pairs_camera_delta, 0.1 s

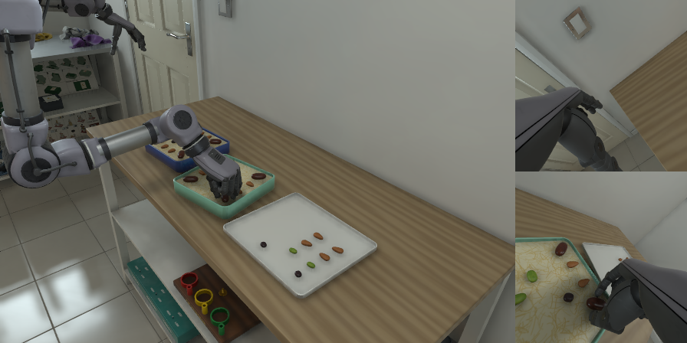R -83 60 1003, -1 86 51, 97 14 -22, 13, tips 15 26 124, 22 66 126, 5 43 72, -11 40 64, -27 38 58. L -489 -461 1479, -1 86 51, -80 30 -52, 96, tips 15 12 123, 26 -105 124, 5 -106 125, -16 -106 122, -40 -102 103. Base. Camera 613, 1 -86 -51

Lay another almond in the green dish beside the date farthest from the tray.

R: position x=+0 y=-9 z=-6 grip=-1 thumb thumb_x=+0 thumb_y=+0 thumb_z=+0 index index_x=+0 index_y=+0 index_z=+0 middle middle_x=+0 middle_y=+1 middle_z=+1 ring ring_x=+0 ring_y=+0 ring_z=+1 little little_x=+0 little_y=+0 little_z=+0 | L: position x=+0 y=+0 z=+0 | base forward=+0 left=+0 turn_left=+0.0
